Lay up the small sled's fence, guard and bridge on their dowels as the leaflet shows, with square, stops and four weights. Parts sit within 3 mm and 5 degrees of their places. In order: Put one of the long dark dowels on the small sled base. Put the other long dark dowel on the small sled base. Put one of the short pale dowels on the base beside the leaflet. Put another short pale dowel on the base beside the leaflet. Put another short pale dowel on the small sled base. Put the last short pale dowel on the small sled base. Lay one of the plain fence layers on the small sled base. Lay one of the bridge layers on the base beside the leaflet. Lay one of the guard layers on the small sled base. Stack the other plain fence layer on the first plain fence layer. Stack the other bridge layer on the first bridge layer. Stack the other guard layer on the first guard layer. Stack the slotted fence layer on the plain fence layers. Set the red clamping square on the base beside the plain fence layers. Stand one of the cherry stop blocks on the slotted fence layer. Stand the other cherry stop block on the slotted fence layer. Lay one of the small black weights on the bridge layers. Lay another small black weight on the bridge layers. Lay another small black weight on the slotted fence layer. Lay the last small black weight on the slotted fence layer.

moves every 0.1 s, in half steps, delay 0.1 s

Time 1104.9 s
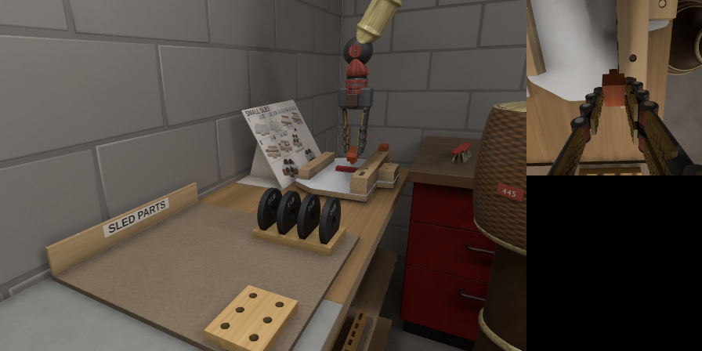C517 R571552504497600492587499451029e627398481

R529484476448500529500
R527508476448498529500
R519536481459498524500
R509552489477500515500
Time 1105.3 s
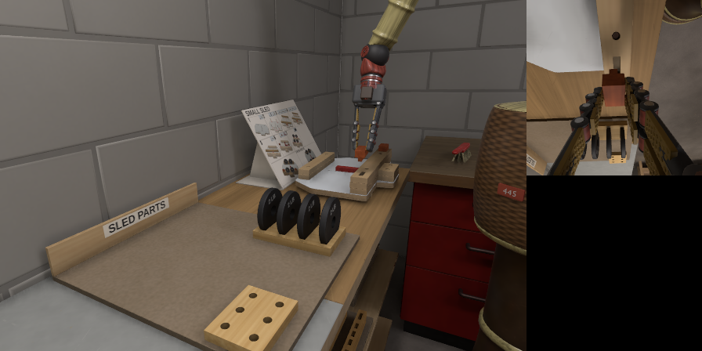C517 R576555500478588458588499452029e633403492

R504544494490500507500
hold
R504500498
hold
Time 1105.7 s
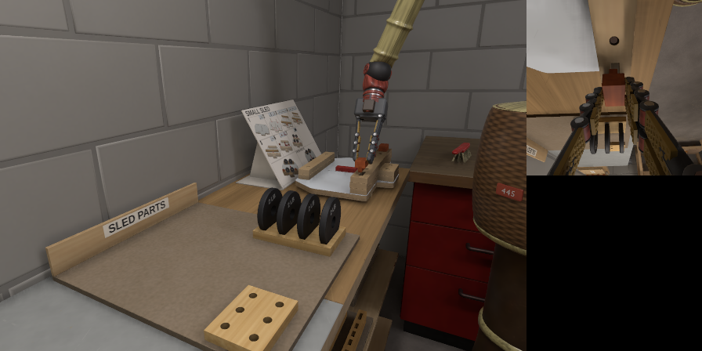C517 R576559500476587456588500452029e632409496

hold
hold
hold
R500498500
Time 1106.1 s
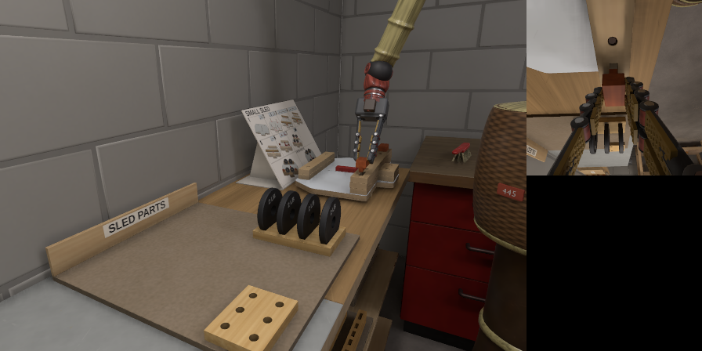C517 R576559500476587456588500452029e632409496

hold
hold
R506502498
R506508498502500498500
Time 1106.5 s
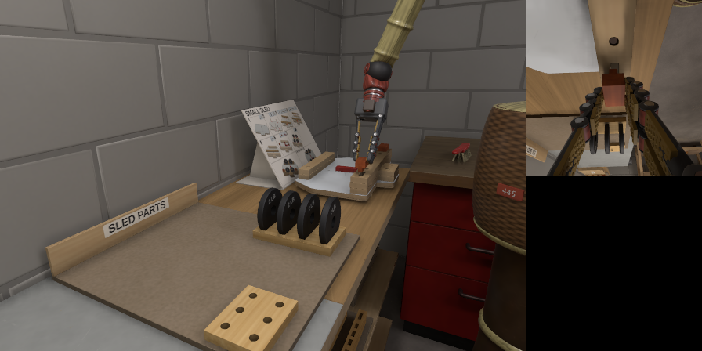C517 R576560500476587456588500452029e632409496

R506510498
R502508498
R504508498
R504506498
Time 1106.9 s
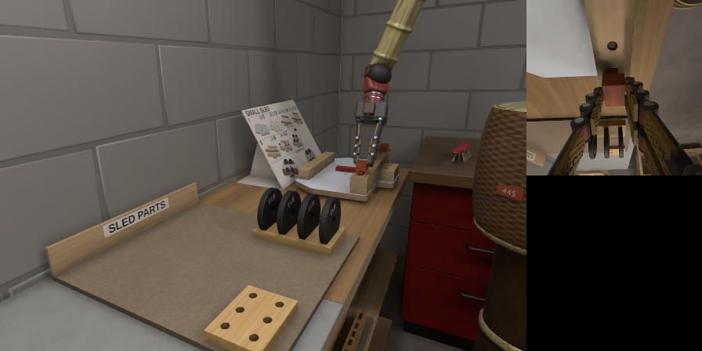C517 R576563500477587457588499452029e631411497

R504502500
hold
hold
R502506500
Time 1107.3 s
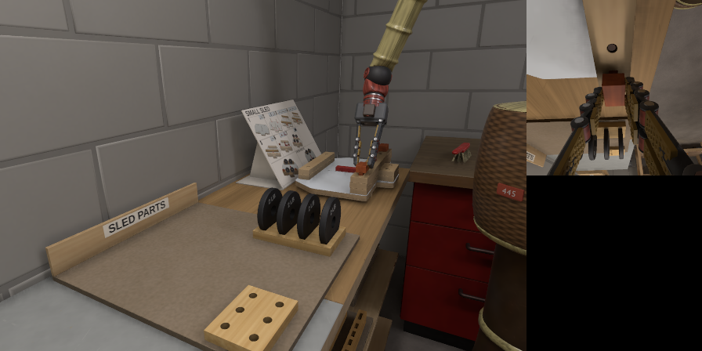C517 R576563500477587457588499452029e630411497

R502516500500502500500
hold
R502502500
hold
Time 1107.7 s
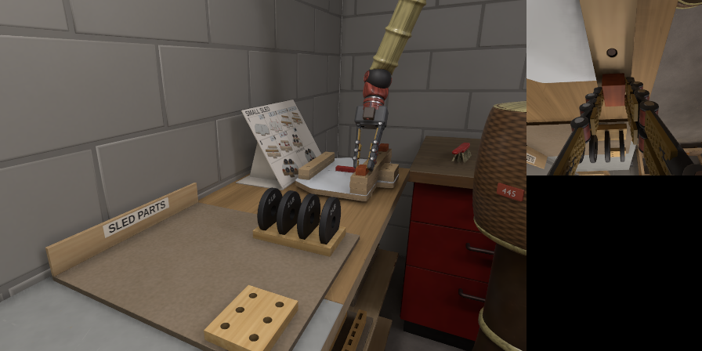C517 R576565500477587456587499451029e630413498

hold
R502500498500500500515
hold
hold
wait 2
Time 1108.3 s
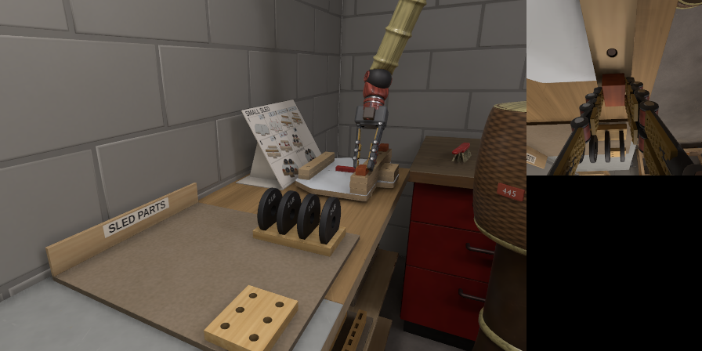C517 R577566500477587457587499451030e630413498

hold
hold
hold
hold
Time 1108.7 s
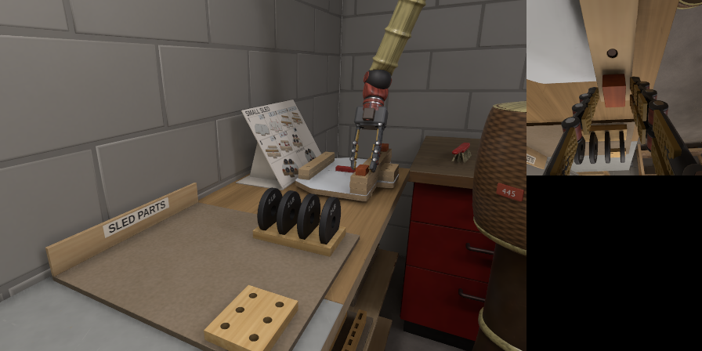C517 R576566500477587456587499451044e630413498

hold
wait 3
R504494498
hold
hold
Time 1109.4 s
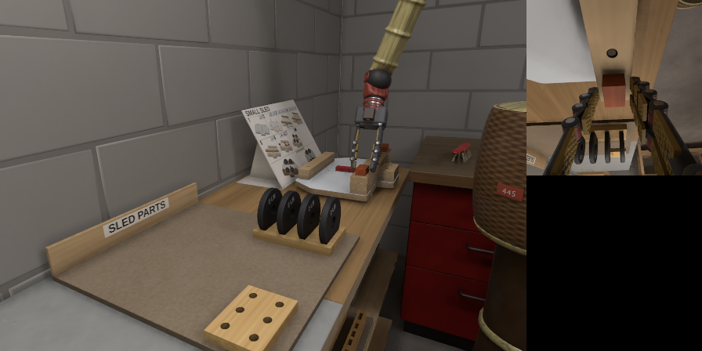C517 R576566500477587456587499451044e630413498

hold
hold
R502474498
R502448496502500500500
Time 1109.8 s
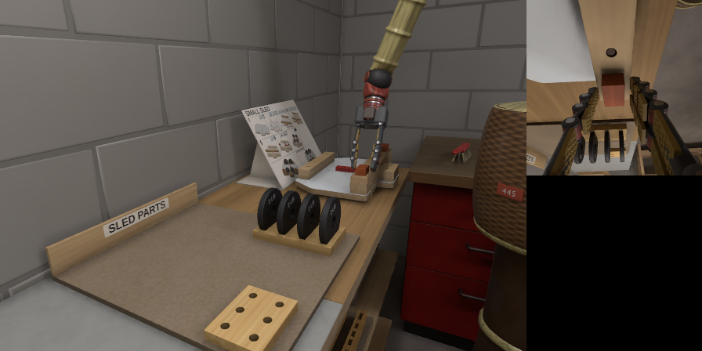C517 R576563500477587457587499451044e630412497

R503428486505506490500
R506430468509512477540
R505458450512520465540
R505492440514528457540
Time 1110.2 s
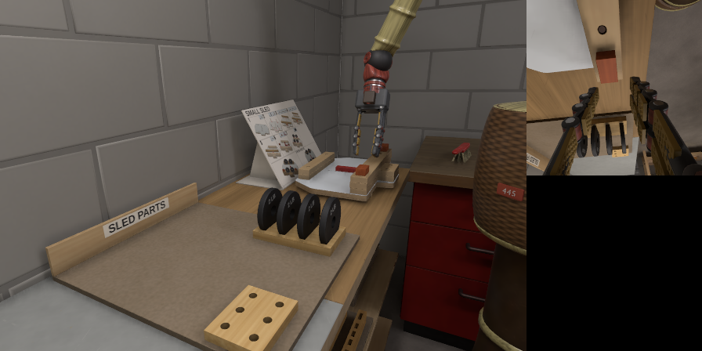C517 R577552492488593465580488442047e632400487

R502512438515534455540
R499512442518536457540
R497508446524538463540
R493504448530540470540
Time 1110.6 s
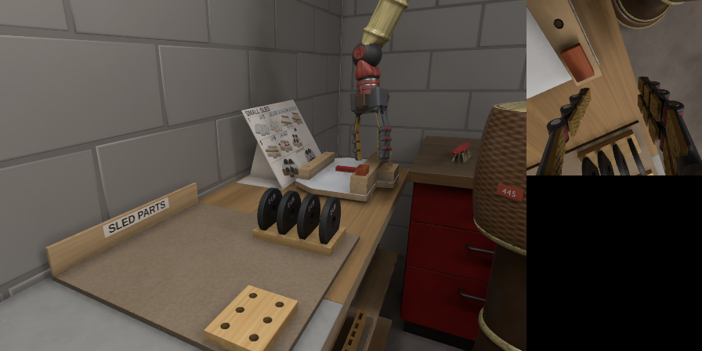C517 R576555481509598480557479421080e622398477

R487500449535542478540
R479496447537542486540
R467492446540542496535
R459490444540542504500
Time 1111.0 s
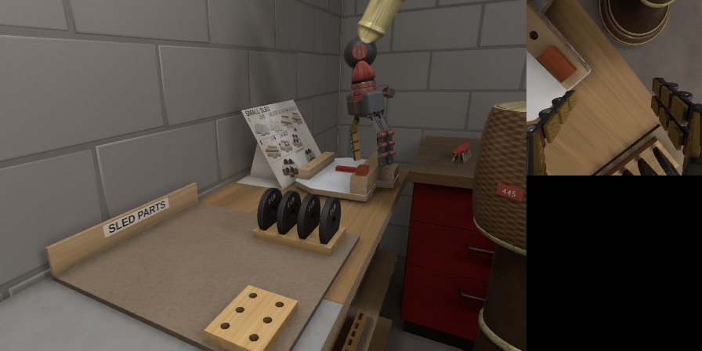C517 R572555472515599501533496406111e616398462

R452488439539542512500
R448484431537542520500
R445480421532540530500
R443478415526536537500
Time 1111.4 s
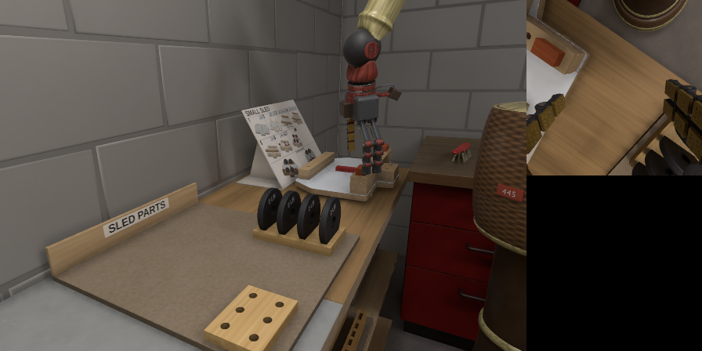C517 R560553458506597524503524403128e615399446

R445476409518534539500
R451476407512532539500
R454476404504530540500
R456480402500526540500
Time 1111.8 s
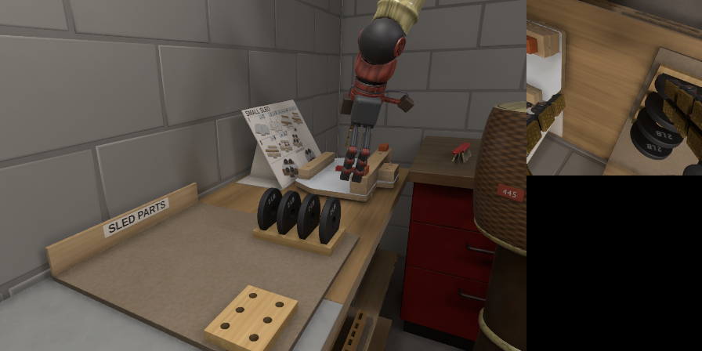C517 R549548439486592536473531409128e620401432

R460494404498522540500
R465516410498518538500
R474552433498514530500
R484582459497508520500
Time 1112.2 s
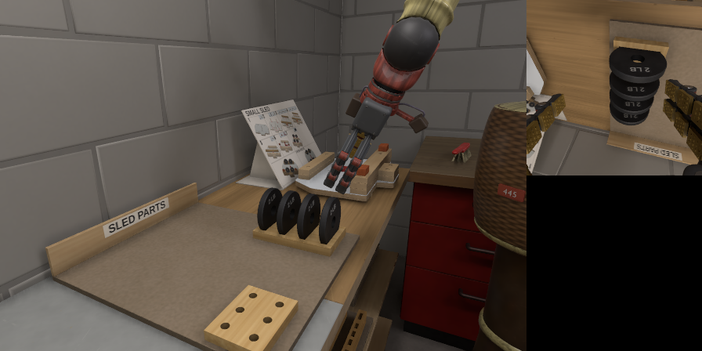C517 R541551420468586539454522414128e621409421

R493586482
R500570496498500504500
R502538504
hold
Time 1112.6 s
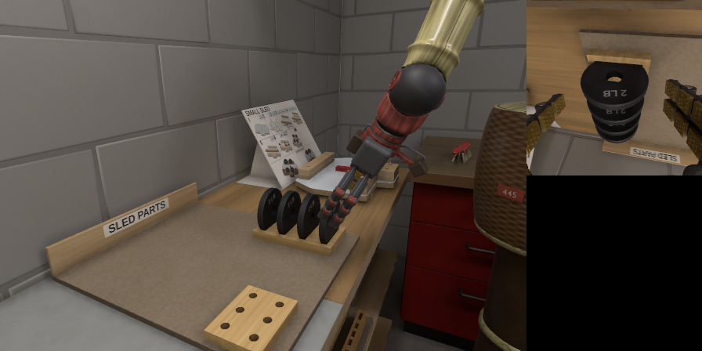C517 R540566417465585540452520415128e617420417

hold
hold
hold
hold
